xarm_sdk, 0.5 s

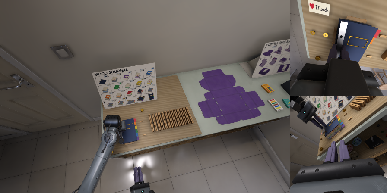R 173 45 870, 94 20 -26, 5 -87 -48, 13. L 396 164 885, 0 1 -100, 21 -98 -1, 15. Base. Head 0 62. Camera 224 0 1688, 47 0 -88, 0 -100 0
right.set_servo_cartesian([173.2, 45.2, 870.2, -118.6, -56.6, -53.4])
right.set_gripper_position(116)
left.set_servo_cartesian([395.9, 163.8, 884.6, -179.7, -0.3, 12.2])
left.set_gripper_position(134)
base.move(0.0, 0.0, 0.0)
head.move(-0.1, 62.1)

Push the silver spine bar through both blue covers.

right.set_servo_cartesian([173.3, 45.3, 870.3, -118.5, -56.6, -53.4])
left.set_servo_cartesian([395.3, 164.0, 866.1, -179.7, -0.3, 12.3])
left.set_gripper_position(1)
base.move(0.0, 0.1, 0.0)
